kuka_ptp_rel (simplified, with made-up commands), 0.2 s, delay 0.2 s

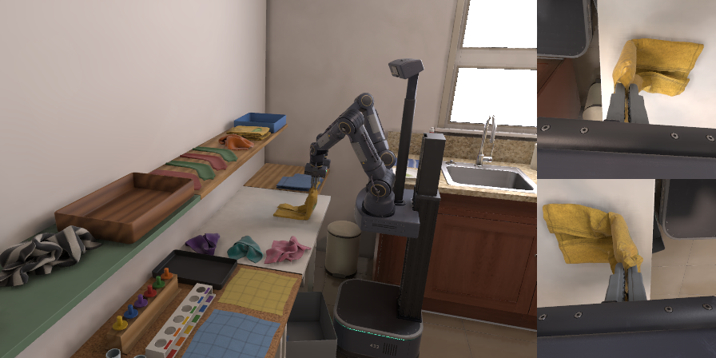R joints -16 26 6 114 -20 42 -55, 406 -67 945, 8 18 -98, -100 -2 -8, 4. L joints -9 28 19 114 -30 44 -42, 403 50 945, 9 -17 -98, 100 2 9, 4. Torso joints 506. Base. Camera 70 2009 1670, 27 -90 -33, -96 -29 1

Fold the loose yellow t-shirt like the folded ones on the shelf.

R: PTP_REL {A1 0.76, A2 1.01, A3 -0.10, A4 0.20, A5 0.17, A6 -0.73, A7 -0.56}
R: GRIP(2.9)
L: PTP_REL {A1 0.00, A2 1.40, A3 -0.36, A4 -0.17, A5 -0.25, A6 -0.47, A7 0.22}
L: GRIP(6.1)
